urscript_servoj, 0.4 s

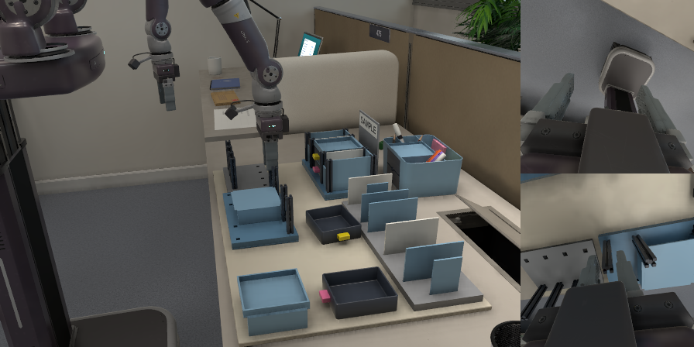R joints -6 69 16 67 0 28 8, 526 -142 101, 0 0 -100, -4 -100 0, 28. L joints 19 28 43 115 -1 -6 -9, 290 269 176, -1 0 -100, 17 -99 0, 94. Torso joints 840. Base. Camera 313 -1225 534, 16 91 -39, 98 -19 -5
servoj([-0.0985, 1.2060, 0.2780, 1.1746, 0.0019, 0.4801, 0.1386]) # right
rq_move(179) # right
servoj([0.3376, 0.4807, 0.7577, 2.0037, -0.0121, -0.0970, -0.1536]) # left
rq_move(0) # left
set_torso([0.840])
set_base([0.000, 0.000, 0.0000])

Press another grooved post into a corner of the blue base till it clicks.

servoj([-0.0985, 1.1801, 0.2785, 1.1929, 0.0000, 0.4909, 0.1390]) # right
servoj([0.3378, 0.4820, 0.7582, 2.0028, -0.0123, -0.0977, -0.1537]) # left
